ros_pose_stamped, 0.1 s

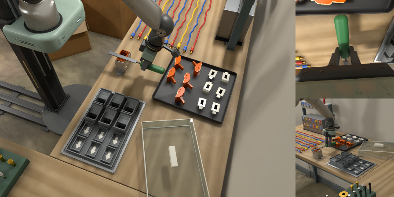R 535 -37 64, -27 0 -96, 1 -100 0, 25. Base. Camera 774 -690 814, -19 54 -82, 94 35 2
pose: {position: {x: 0.5346, y: -0.0367, z: 0.0644}, orientation: {x: 0.991, y: 0.004, z: -0.137, w: 0.001}}
gripper: {position: 0.0253}
base: {forward: 0.0000, left: 0.0000, turn_left: 0.000}

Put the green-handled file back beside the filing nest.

pose: {position: {x: 0.5064, y: -0.0332, z: 0.0685}, orientation: {x: 0.992, y: -0.001, z: -0.127, w: 0.001}}
gripper: {position: 0.0195}
